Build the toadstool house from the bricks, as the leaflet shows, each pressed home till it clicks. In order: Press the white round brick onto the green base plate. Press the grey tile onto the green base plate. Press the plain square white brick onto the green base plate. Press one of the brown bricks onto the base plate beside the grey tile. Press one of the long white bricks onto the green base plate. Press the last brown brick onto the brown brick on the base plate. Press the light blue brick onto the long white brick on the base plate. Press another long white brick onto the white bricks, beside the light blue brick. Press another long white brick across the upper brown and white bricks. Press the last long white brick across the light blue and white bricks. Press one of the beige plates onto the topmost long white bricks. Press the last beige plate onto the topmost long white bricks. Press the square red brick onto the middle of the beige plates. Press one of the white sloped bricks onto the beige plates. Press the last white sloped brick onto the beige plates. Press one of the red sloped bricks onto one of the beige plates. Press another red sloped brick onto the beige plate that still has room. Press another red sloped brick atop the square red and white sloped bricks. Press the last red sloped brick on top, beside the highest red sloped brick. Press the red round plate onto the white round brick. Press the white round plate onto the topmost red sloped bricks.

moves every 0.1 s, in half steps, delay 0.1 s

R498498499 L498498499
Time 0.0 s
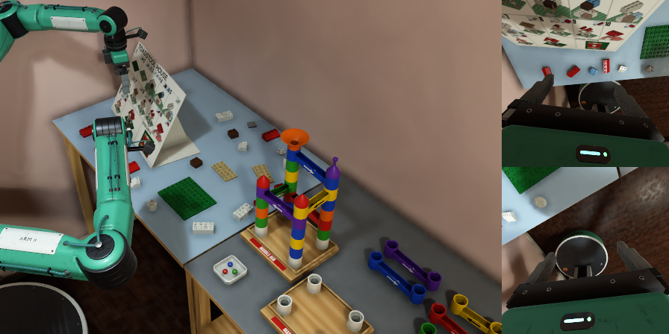C540 R418750518500600500541500409110e433708427 L400731631500600500541500409110e312688656

L499504484500504500500
L502514462500510500500
L503526439500512500500
L503536419500514500500
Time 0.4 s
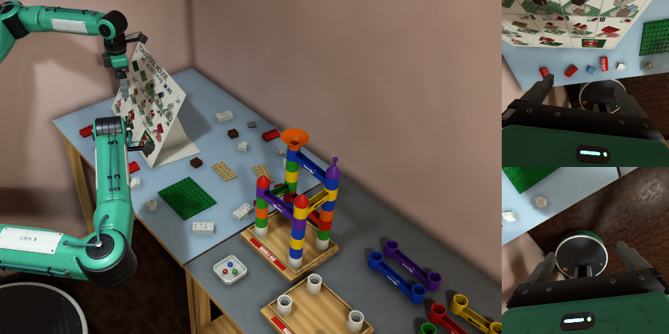C540 R418750518500600500541500409110e433708427 L401734626500600500536500407110e313689656

L501544408500514500500e537504489
L498548401500514500500e542502485
L492550399500514500500e545506485
L485550402500514500500e545508485
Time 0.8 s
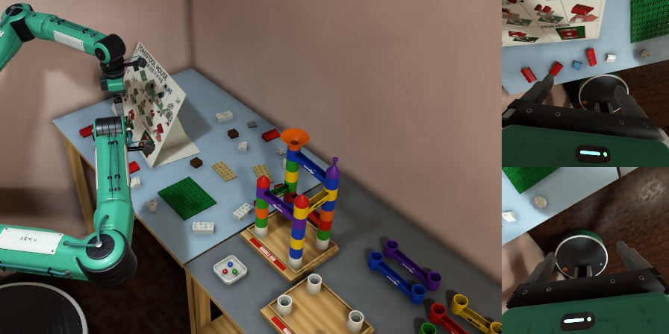C540 R418750518500600500541500409110e433708427 L401744606500600500526500403110e320690654

L476550405498514499500e543512484
L466552406498514499500e540514484
L459550408500514500500e540514484
L454550412500514500500e541514482
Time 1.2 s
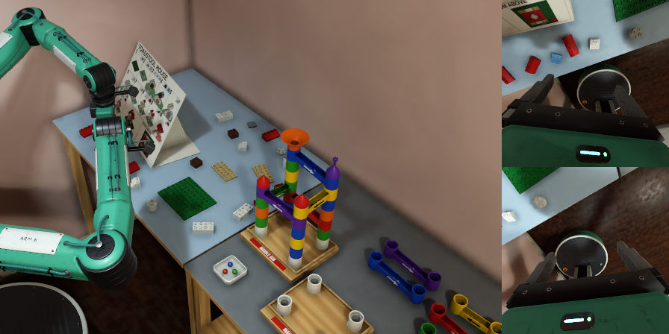C540 R418750518500600500541500409110e433708427 L397754588500600500517500401110e329691651

L450552414500514500500e543514481
L449552416497514501500e546514476
L452552415497514501500
L456552413500514500500
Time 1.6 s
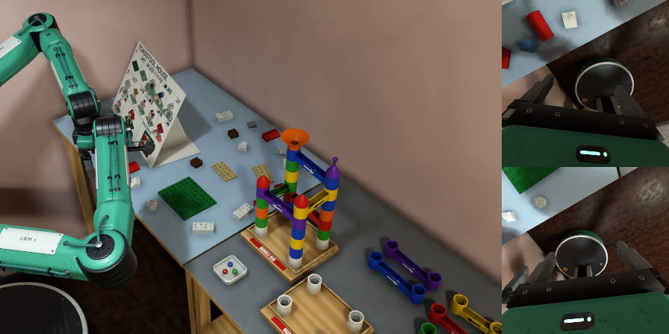C540 R418750518500600500541500409110e433708427 L385767567500600500505500400110e338694646

L460550421500514500500
L470540435500512500500
L481526460500510500500
L490510483
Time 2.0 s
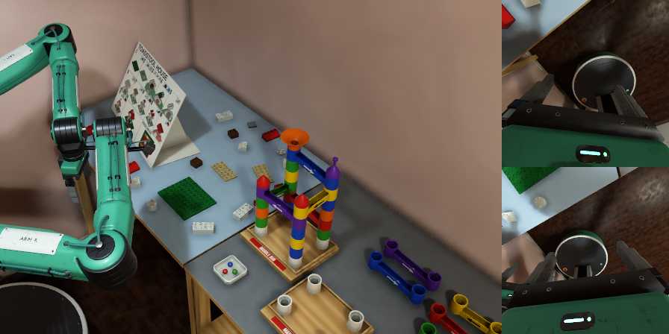C540 R418750518500600500541500409110e433708427 L378777551500600501495501400110e351698637

hold
hold
hold
hold
hold
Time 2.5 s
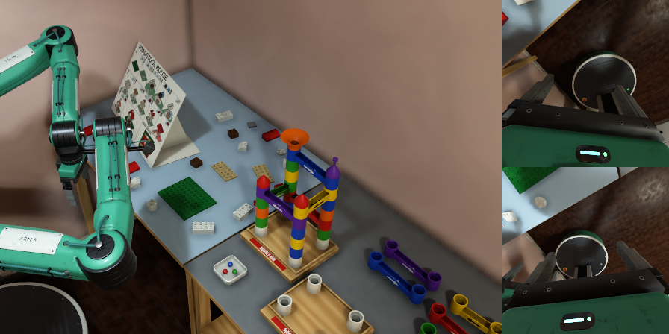C540 R418750518500600500541500409110e433708427 L377778550500600500494500400110e353699636

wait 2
L497496501
R498490499e500496500 L497490501e497488501
R498478499e500482500 L498478499e500478500
R497464501e502468501 L498466499e499468502
R497454501e501462503 L498456499e498462503
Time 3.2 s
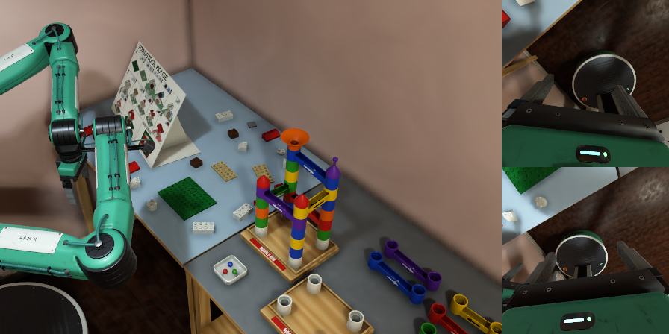C540 R418748518500600500541500409110e433706427 L377775550500600500494500400110e353696636

R497456501e501464503 L497454501e496462502
R498462499e502468501 L499460502e498466503
R498460499e502464501 L497462501e499464502
R498460499e502462501 L498462499e499464502
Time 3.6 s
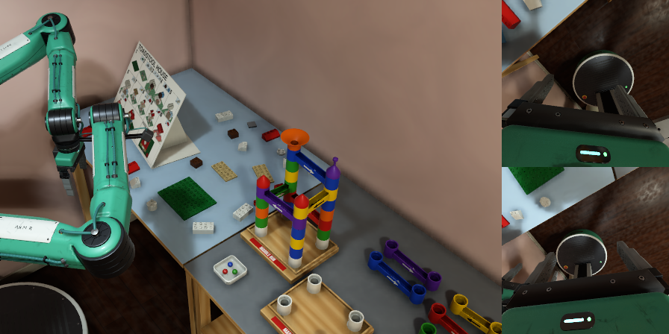C540 R418739518500600500541500409110e433698427 L377767550500600500494500400110e352688636

R497464501e501466503 L498464499e499468502
R497468501e502472501 L498468499e501472503
R497464501e502468501 L497464501e501468503
R498458499e502460501 L497458501e499460502
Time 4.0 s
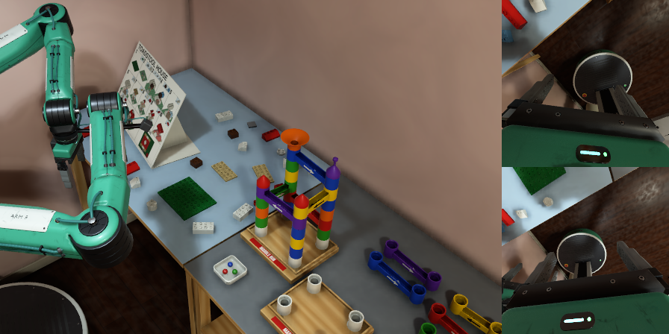C540 R418732518500600500541500409110e433690427 L377759550500600500494500400110e352680636

R498458499e500462500 L497460501e499462502
R497462501e502466501 L498462499e499466502
R497464501e501468503 L498464499e499468502
R497468501e502470501 L498468499e499470502
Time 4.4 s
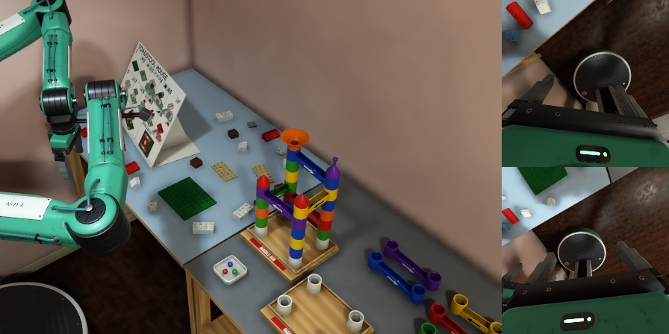C540 R418722518500600500541500409110e433681427 L377750550500600500494500400110e352672636

R498470499e502472501 L497470501e501472503
R498466499e502468501 L497466501e501468503
R497466501e502466501 L498468499e502466501
R497478501e502474501 L498478499e503476499
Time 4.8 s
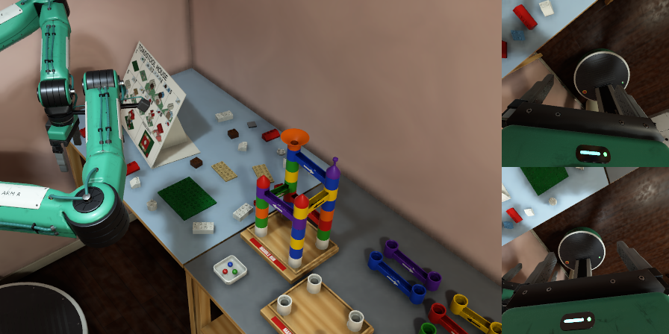C540 R418715518500600500541500409110e433674427 L377743550500600500494500400110e352665636

R498490499 Le502490501
hold
R497498501
hold
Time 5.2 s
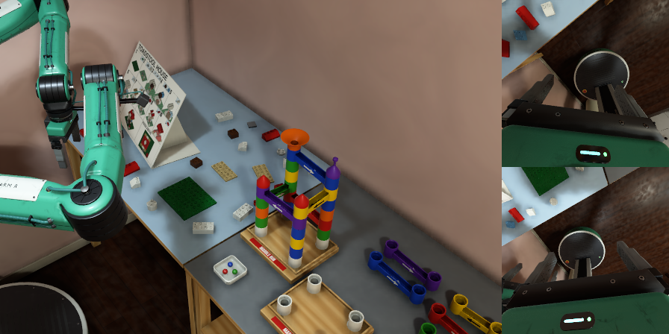C540 R418713518500600500541500409110e433671427 L377740550500600500494500400110e353661636

hold
hold
B505497497
B514491491
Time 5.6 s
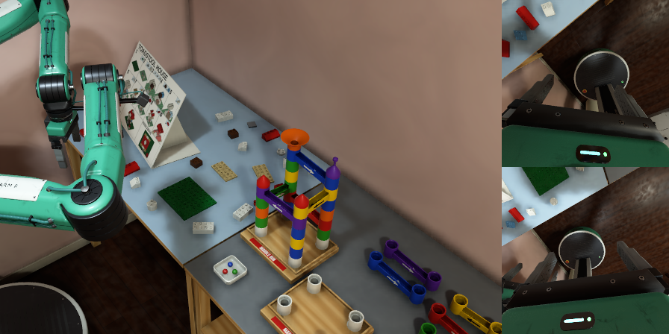C540 R418713518500600500541500409110e433671427 L377740550500600500494500400110e353661636

B523485485
B530479480
B538474475
L498498496500500500500 B544470471
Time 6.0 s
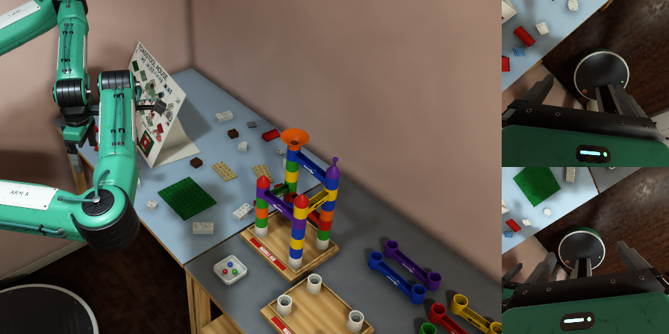C540 R432713510500600499536499407110e440671420 L393740544500600500489500401110e369661631

B548467468
B551464465
B553463464
B554463464
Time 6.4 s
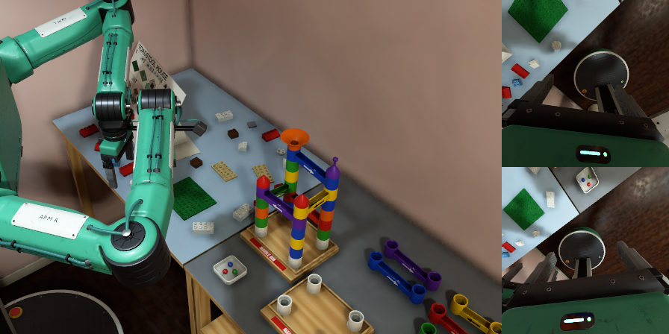C540 R458712490500600500526500404110e457671401 L422740528500600500479500402110e406661619

B553463464
B550465466
B545468469
B540472473
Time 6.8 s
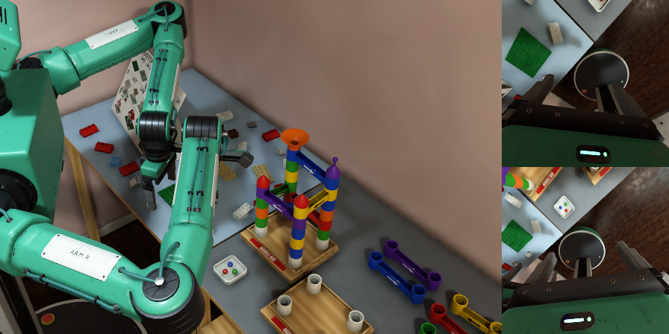C540 R483713467500600500516500401110e472671378 L452740508500600500469500405110e445661600

B534477477
B527483482
B518488488
B509494494
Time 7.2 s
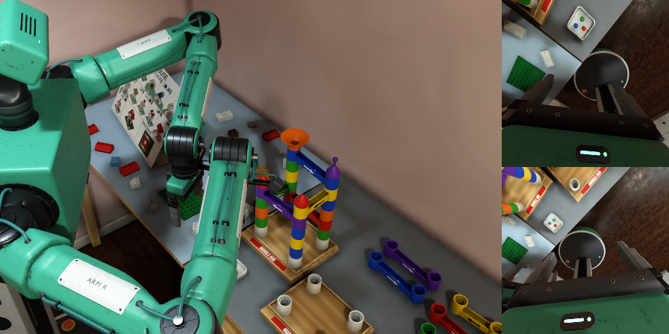C540 R497713451500600500510500400110e481670362 L468740495500600500463500407110e470661585

hold
hold
hold
hold
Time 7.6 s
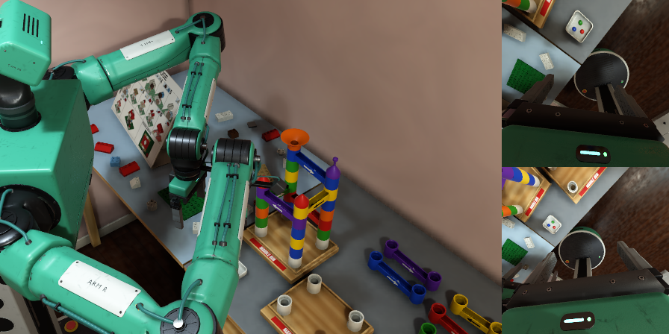C540 R497712450500600500509500400110e482670359 L469740494500600500462500407110e474661583

hold
hold
hold
hold
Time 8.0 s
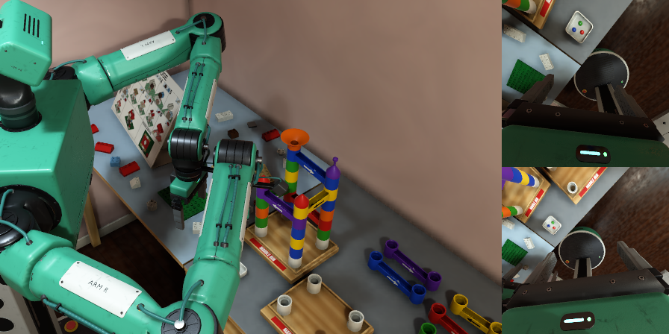C540 R498713450500600500509500400110e482671359 L469740494500600500462500407110e474661583

Le501520504
Le502550513
Le502572513
Le501580511
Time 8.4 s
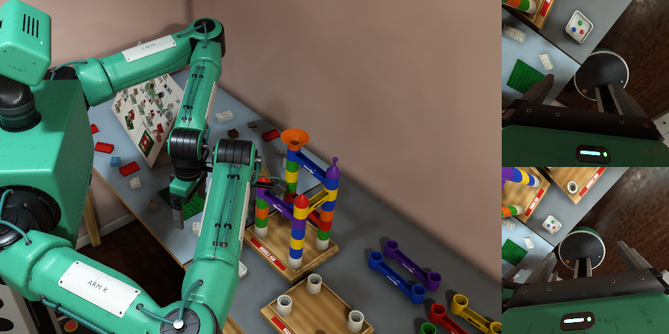C540 R497712450500600500509500400110e482671359 L469740494500600500462500407110e474666584

Le502580509
Le498576508
Le496580501
Le494574498
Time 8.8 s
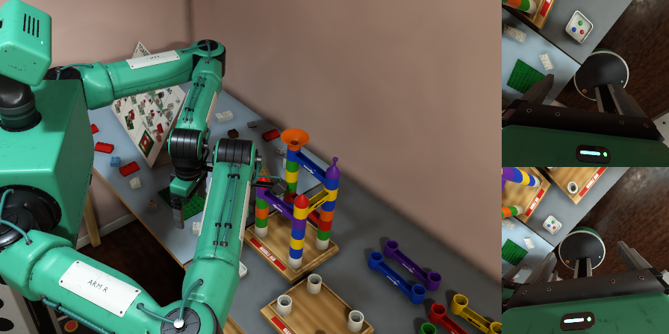C540 R497712450500600500509500400110e482671359 L469740494500600500462500407110e474682586

hold
hold
hold
L491506518500512500500
